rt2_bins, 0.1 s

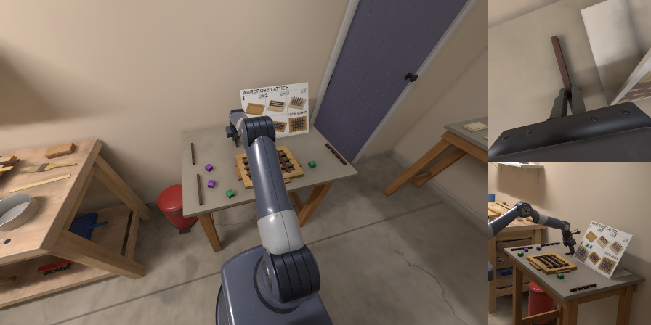R 781 -44 19, 39 -1 -92, -2 -100 0, 11. Base. Camera 18 130 653, 65 -20 -74, -29 -96 0

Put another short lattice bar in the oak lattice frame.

0 124 128 138 128 128 128 255 128 128 128
